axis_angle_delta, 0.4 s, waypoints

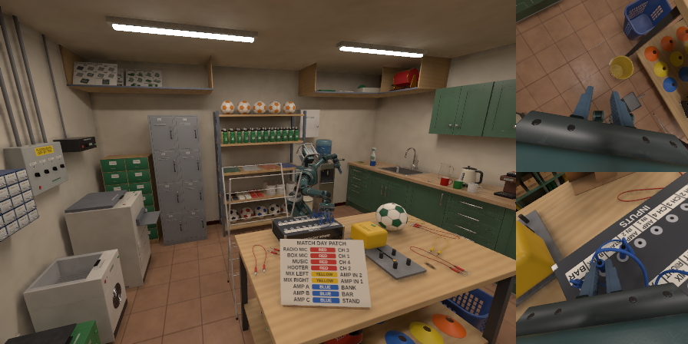R 346 -897 133, 14 -75 -65, -98 -18 -1, 13. L 406 206 239, 43 -5 -90, -9 -100 1, 32. Base. Camera 428 -2475 862, -37 90 -23, 93 37 -1

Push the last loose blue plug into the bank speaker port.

right position: -0.1 -0.4 -2.4; rotation: 0.72 0.66 -0.23 1.6; gripper: 0.0
left position: 0.1 -0.3 0.1; rotation: 0.95 0.30 0.02 0.2
base: 0.0 0.0 0.0
